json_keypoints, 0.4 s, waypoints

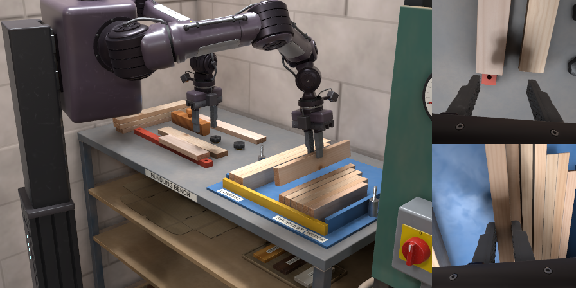R 593 -195 121, 4 -17 -98, 24 -95 18, 19. L 428 165 120, 0 0 -100, 97 23 0, 59. Base. Camera -282 -1319 685, 42 83 -36, 89 -45 -1
{"right": {"points": [588.2, -174.9, 239.6, 588.8, -176.9, 118.1, 598.0, -213.7, 124.8]}, "left": {"points": [428.1, 165.5, 239.8, 466.8, 174.6, 119.8, 389.7, 156.2, 119.7]}, "base": [0.0, 0.0, 0.000]}

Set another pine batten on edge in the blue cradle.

{"right": {"points": [586.4, -172.3, 226.8, 588.5, -179.1, 105.9, 596.3, -210.2, 112.2]}, "left": {"points": [430.2, 182.3, 236.7, 469.2, 192.0, 116.9, 392.3, 173.0, 116.5]}}
